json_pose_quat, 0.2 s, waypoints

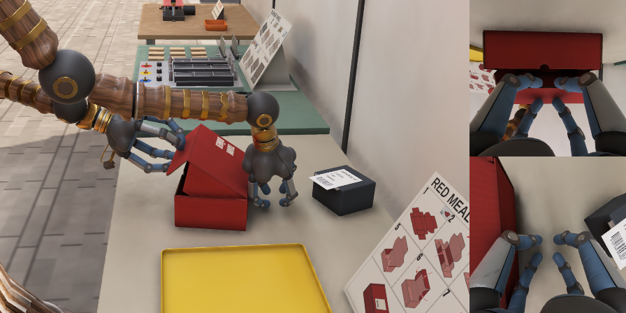R 788 -55 35, 23 31 -92, 56 -82 -13, 39, tips 0 -29 178, 30 0 179, 0 30 179, -30 0 179. L 542 8 136, 91 -16 -39, -15 74 -66, 44, tips 0 32 178, 30 2 178, -4 -32 174, -29 -2 174. Base. Camera 486 -1291 705, 14 90 -41, 99 -14 3
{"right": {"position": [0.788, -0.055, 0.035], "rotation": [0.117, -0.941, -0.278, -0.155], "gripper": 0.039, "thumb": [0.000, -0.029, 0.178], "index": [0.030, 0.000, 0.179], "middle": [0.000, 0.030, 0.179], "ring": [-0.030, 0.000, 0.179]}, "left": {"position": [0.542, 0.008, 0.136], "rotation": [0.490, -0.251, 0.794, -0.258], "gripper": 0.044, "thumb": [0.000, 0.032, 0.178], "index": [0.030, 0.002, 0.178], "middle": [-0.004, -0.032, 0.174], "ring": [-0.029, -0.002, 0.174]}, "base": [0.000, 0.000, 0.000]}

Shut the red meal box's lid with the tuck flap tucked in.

{"right": {"position": [0.784, -0.053, 0.033], "rotation": [0.113, -0.941, -0.278, -0.157], "gripper": 0.040, "thumb": [0.000, -0.029, 0.179], "index": [0.029, 0.000, 0.179], "ring": [-0.030, -0.002, 0.179]}, "left": {"position": [0.544, 0.007, 0.125], "rotation": [0.428, -0.264, 0.834, -0.225], "gripper": 0.027, "thumb": [0.000, 0.022, 0.173], "index": [0.017, 0.000, 0.171], "middle": [0.000, -0.022, 0.172], "ring": [-0.021, 0.000, 0.173]}}
